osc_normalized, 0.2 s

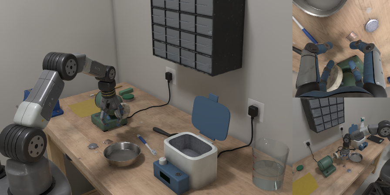R 453 251 109, 12 9 -99, -14 99 7, 53, tips 0 -33 123, 33 0 123, 0 33 123, -33 0 123. Camera -178 -1008 795, 50 78 -39, 83 -56 -5

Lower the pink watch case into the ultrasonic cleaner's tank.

[-0.060, 0.143, -0.213, -0.088, 0.062, 0.288, 0.15, 0.000, 0.000, 0.000, 0.000, 0.000, 0.000, 0.000, 0.000, 0.000, 0.000, 0.000, 0.000]
